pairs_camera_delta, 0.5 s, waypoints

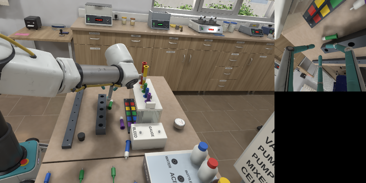R -141 -1 798, -27 39 88, -85 34 -41, 47, tips 0 -30 199, 26 15 199, -26 15 200. Base. Camera 526, 10 -83 -55

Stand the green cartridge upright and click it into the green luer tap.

position x=-2 y=+13 z=+10 rotation rx=+0.6 ry=+0.2 rz=-1.1 grip=+4 thumb thumb_x=+0 thumb_y=-2 thumb_z=+0 index index_x=+2 index_y=+1 index_z=+0 middle middle_x=-2 middle_y=+1 middle_z=+0 | base forward=+0 left=+0 turn_left=+0.0
